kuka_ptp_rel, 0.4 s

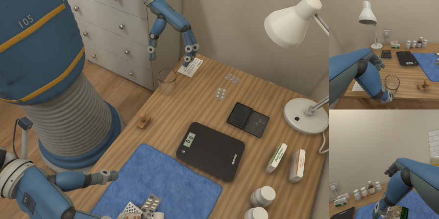R joints 128 21 0 121 -22 68 39, 756 -296 230, 63 53 -57, 77 -51 37, 154, tips 26 -17 196, 37 167 199, 7 168 200, -22 168 194. L joints 134 -6 -18 138 -35 56 60, 561 262 151, 14 -46 -88, -96 -29 0, 113, tips 27 -6 198, 37 -144 200, 7 -144 200, -22 -145 194. Torso joints 248. Camera 923 -336 809, -31 47 -83, 85 53 -2

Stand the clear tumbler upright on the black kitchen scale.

R: PTP_REL {A1 -0.06, A2 0.00, A3 0.01, A4 -0.02, A5 -0.01, A6 0.05, A7 -0.01}
L: PTP_REL {A1 -7.10, A2 -2.41, A3 3.32, A4 -3.07, A5 7.00, A6 2.65, A7 -1.88}
L: GRIP(99.9)
L: SET_thumb({thumb_x 0.2, thumb_y -3.6, thumb_z 0.0})
L: SET_index({index_x -0.1, index_y 2.1, index_z 0.0})
L: SET_middle({middle_x 0.1, middle_y 1.0, middle_z 0.0})
L: SET_ring({ring_x 0.0, ring_y 4.0, ring_z 0.0})
